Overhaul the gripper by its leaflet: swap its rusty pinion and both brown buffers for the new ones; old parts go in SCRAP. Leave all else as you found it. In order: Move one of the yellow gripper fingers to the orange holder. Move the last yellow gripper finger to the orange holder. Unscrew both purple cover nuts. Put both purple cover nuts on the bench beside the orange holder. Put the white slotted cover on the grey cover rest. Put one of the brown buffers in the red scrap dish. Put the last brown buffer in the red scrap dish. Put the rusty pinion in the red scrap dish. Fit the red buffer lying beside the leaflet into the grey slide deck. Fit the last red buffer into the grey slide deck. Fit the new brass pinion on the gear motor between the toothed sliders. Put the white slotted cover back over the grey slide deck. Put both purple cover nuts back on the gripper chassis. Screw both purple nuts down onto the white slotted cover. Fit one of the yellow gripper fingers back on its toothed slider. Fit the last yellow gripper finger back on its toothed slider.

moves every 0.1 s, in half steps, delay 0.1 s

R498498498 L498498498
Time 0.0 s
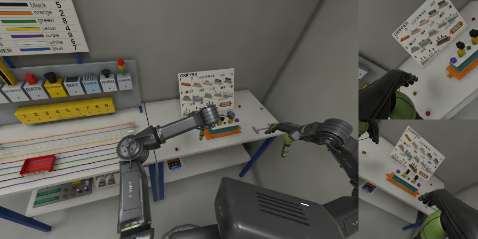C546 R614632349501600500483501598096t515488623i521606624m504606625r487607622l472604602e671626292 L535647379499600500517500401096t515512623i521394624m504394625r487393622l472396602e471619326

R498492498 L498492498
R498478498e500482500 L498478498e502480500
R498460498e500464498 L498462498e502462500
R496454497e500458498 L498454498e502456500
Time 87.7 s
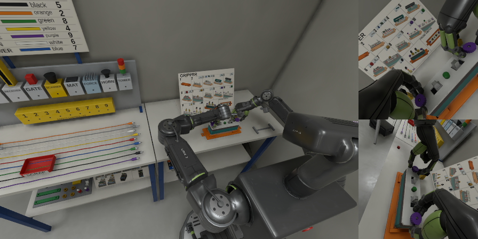C546 R608677427500600498403501523028t514525625i524569626m506566625r490541557l478541552e681655376 L566677416499600500494500400025t514475624i524434625m506435625r490460558l478459552e499626352

R500498498502584500500r500500504l500500503 L498500500500584498500
R498498498500580500500i500498499r500499503l500500503 L498502498498580500500m500498500r500500502l501500502
R498496498500578498500l500500503 L498498498500578498500r500500503l501501504
R499496496500580498500t501506500i500493500m501495500r500499505l501498505 L498498498500578498500t501495500i500504500m501505500r500500508l501501507
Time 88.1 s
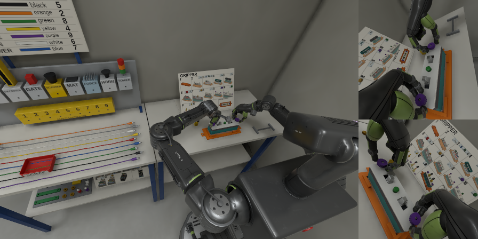C546 R608677427499600498437501577027t514526625i524568626m506567625r490541561l478541555e684657373 L566678416499600500435499424025t514474624i524433625m506434625r490460558l478459553e493627348

R499496496500582498500i500495500 L498498498500582500500m501505500
R498498498500584498500t500506500i500495500m500495500 L501498496500586500500i500504500m500505500
R498498498500566498500t500500499i499500499 L501500496500566498500t500498500i499501500m500501500
R498498498500532498500t501508498i499495499m500498499l500500499 L499500496500532500500t499493498i499502499m500503498r500500499l500500499
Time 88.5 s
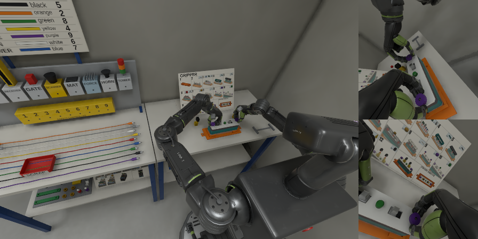C546 R608677427498600499493501600021t515528625i525565626m507563625r490540565l479539560e675660376 L566677416500600500403500475021t516472625i524436625m507436626r490460566l479461559e500634352

R498498498500488498500t503513496i499494498m500497498r500501498l501500498 L498498498500488502500t500487497i499504499m500504498r500500497l500500497
R498498498498444500500t503516496i499493498m500496498r500500497l501500497 L498498498500444502500t500488497
R498498498498420500500t503513497i499495499m500497499 L498496498502420500500t500491498i500503500r500500497
R498498498500418502500t501512497i499494499r500500497l501500497 L498496498502418498500i499503499r500500497l501499498
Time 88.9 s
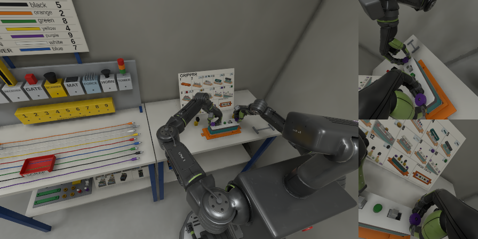C546 R608677427499600498488501599020t515528625i524563625m506562625r490540564l479539558e676660376 L566678416499600500405499470020t515471624i524436625m506436625r490460563l479460557e499634351

R498498500500420502500t499513497m500496499r500500497 L500498500502422498500t501490497i499504498m500505498l501499498
R498498500499422504500t496514496i499491497l501500497 L500498500500422498500t502488496i499505498m499506497r500500497l501499498e494464499
R500498500500420502500m500494498r499500497 L498496498500420498500r500500497l500500498
R502498500500418502500t494514496i499494498l500500498 L498496498500418500500l500500498
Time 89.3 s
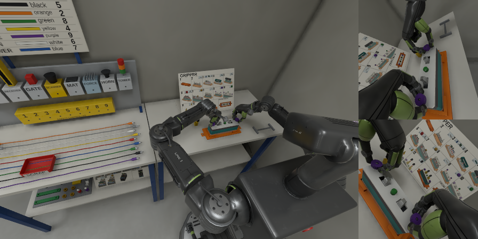C546 R607677427500600498433501575019t520529625i524563626m506563625r491540561l480539555e683658373 L566678416500600500438500421019t515471624i524437625m506437625r490460560l479460555e493627348

R500498498499412504500t495512496m500495498r500501497l500501498 L500496500500412500500t501489497r500499497l500500498
R499498496500400502500t494514496r500501498 L500498500500400498500
R498496498500390502500l500501499 L500498500500390498500
R499496496500386502500t496512497r499501499 L498496500500388500500t500488497m501505499r499499499l500499499e589498539
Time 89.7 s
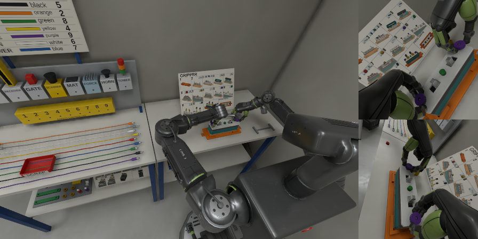C546 R608677427500600498402500518019t516530624i524564626m506563625r490540558l479540552e680656376 L566678416500600500500500400019t515471624i524437625m506437624r490459557l479459552e500624352

R497496493499408504500t500506498i499495499m500498499r500501499 L498496498500408502500t500493498i500502499m500502499r500499500
R499496496502454502500t502501500i500499500m500500501r501500500 L500496498500452502500t500499500i500499500m499500500r500500501l500500501
Rt504498500i500502500m500503500r500499501 L499500496t501501500i500497500m499498500r500501500l500501501
R499498494500498498500t502496500i500504500m500505500 L499498496m500498500r500501500
